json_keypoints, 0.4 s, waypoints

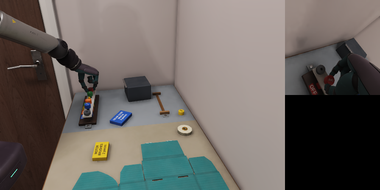R 209 551 71, 0 -1 -100, 68 73 0, 10, tips 16 29 124, 16 63 125, 7 45 63, -10 43 56, -22 42 51. Base. Camera 605 -289 483, -16 88 -45, 99 17 -3
{"arm": {"points": [208.4, 552.0, 190.8, 198.4, 540.1, 70.9, 218.8, 562.0, 70.7], "thumb": [16.5, 28.9, 124.2], "index": [15.9, 62.7, 124.8], "middle": [6.8, 45.0, 62.8], "ring": [-10.2, 42.6, 56.2], "little": [-21.9, 42.0, 50.7]}, "base": [0.0, 0.0, 0.000]}

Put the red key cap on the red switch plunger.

{"arm": {"points": [208.6, 551.7, 184.8, 202.1, 543.4, 64.8, 215.7, 558.0, 64.8], "thumb": [19.6, 59.4, 111.6], "index": [21.0, 34.1, 112.2], "middle": [6.8, 45.0, 63.8], "ring": [-10.3, 42.6, 57.2], "little": [-21.9, 42.0, 51.6]}, "base": [0.1, -0.1, 0.000]}
